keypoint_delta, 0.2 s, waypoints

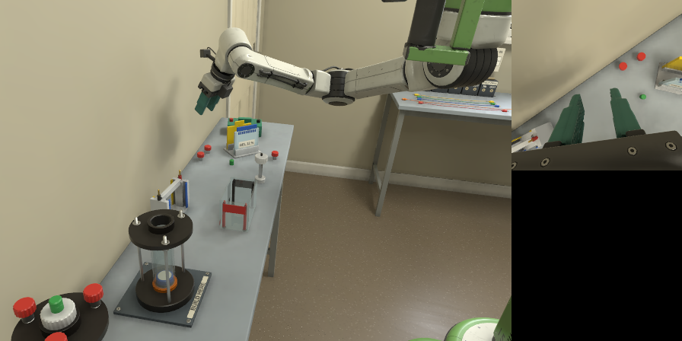R -134 377 1120, -40 87 29, 57 -2 82, 37. Base. Camera 619, 2 46 89, 100 -5 0

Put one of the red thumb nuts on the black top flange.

R506502555500496518509496510 B500500500
